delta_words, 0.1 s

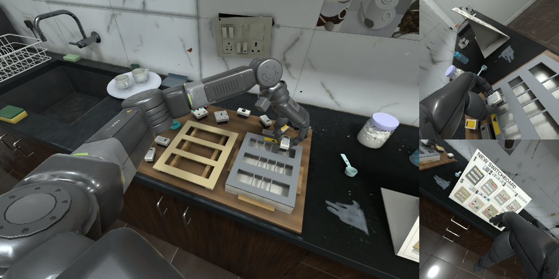R 551 317 -128, 0 100 0, 41 0 91, 96, tips 15 -12 123, 21 106 124, 4 106 125, -13 107 122, -28 104 102. L 224 445 428, -1 100 0, -93 -1 36, 19, tips 15 -28 124, 23 -62 125, 7 -62 125, -10 -42 56, -22 -41 51. Base. Head 38 44. Camera 542, -1 72 70, 100 2 0

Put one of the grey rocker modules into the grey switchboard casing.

R right 0t500500500i500500500m500500500r500500500l500500500 L right 1 down 6 near 1 cw 2 close 15t502478493i498510496m499511495r500500500l501501500 B500500500 E500500
